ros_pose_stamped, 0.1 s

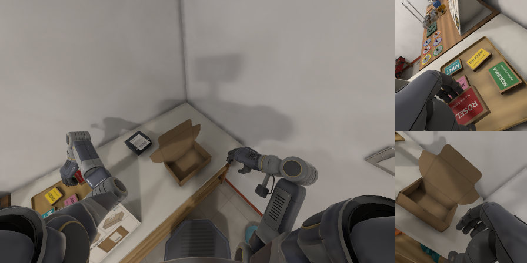R 348 -167 253, 13 11 -99, 75 64 17, 39, tips 15 20 125, 21 73 126, 4 74 126, -13 74 122, -27 76 109. L 389 589 112, 1 0 -100, 72 -69 0, 53, tips 15 -13 125, 21 -82 125, 4 -81 125, -13 -80 122, -27 -78 109. Base. Camera 109 0 776, 64 -2 -77, -3 -100 0
right_pose: {position: {x: 0.3479, y: -0.1673, z: 0.2533}, orientation: {x: 0.419, y: 0.904, z: 0.076, w: 0.039}}
right_gripper: {position: 0.0386}
right_thumb: {thumb_x: 0.0148, thumb_y: 0.0200, thumb_z: 0.1246}
right_index: {index_x: 0.0210, index_y: 0.0734, index_z: 0.1257}
right_middle: {middle_x: 0.0044, middle_y: 0.0738, middle_z: 0.1257}
right_ring: {ring_x: -0.0127, ring_y: 0.0738, ring_z: 0.1216}
right_little: {little_x: -0.0275, little_y: 0.0758, little_z: 0.1092}
left_pose: {position: {x: 0.3886, y: 0.5888, z: 0.1124}, orientation: {x: 0.920, y: 0.391, z: 0.005, w: 0.000}}
left_gripper: {position: 0.0530}
left_thumb: {thumb_x: 0.0155, thumb_y: -0.0132, thumb_z: 0.1245}
left_index: {index_x: 0.0207, index_y: -0.0816, index_z: 0.1253}
left_middle: {middle_x: 0.0042, middle_y: -0.0809, middle_z: 0.1250}
left_ring: {ring_x: -0.0126, ring_y: -0.0802, ring_z: 0.1216}
left_little: {little_x: -0.0273, little_y: -0.0779, little_z: 0.1092}
base: {forward: 0.0000, left: 0.0000, turn_left: 0.000}

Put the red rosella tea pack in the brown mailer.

right_pose: {position: {x: 0.3482, y: -0.1674, z: 0.2532}, orientation: {x: 0.419, y: 0.904, z: 0.077, w: 0.039}}
right_gripper: {position: 0.0384}
right_thumb: {thumb_x: 0.0149, thumb_y: 0.0201, thumb_z: 0.1246}
right_index: {index_x: 0.0209, index_y: 0.0734, index_z: 0.1259}
right_middle: {middle_x: 0.0044, middle_y: 0.0737, middle_z: 0.1258}
right_ring: {ring_x: -0.0126, ring_y: 0.0742, ring_z: 0.1216}
right_little: {little_x: -0.0274, little_y: 0.0758, little_z: 0.1092}
left_pose: {position: {x: 0.4115, y: 0.5462, z: 0.1274}, orientation: {x: 0.927, y: 0.375, z: 0.011, w: -0.002}}
left_gripper: {position: 0.0386}
left_thumb: {thumb_x: 0.0152, thumb_y: -0.0243, thumb_z: 0.1233}
left_index: {index_x: 0.0206, index_y: -0.0760, index_z: 0.1248}
left_middle: {middle_x: 0.0043, middle_y: -0.0764, middle_z: 0.1243}
left_ring: {ring_x: -0.0125, ring_y: -0.0786, ring_z: 0.1214}
left_little: {little_x: -0.0273, little_y: -0.0777, little_z: 0.1092}
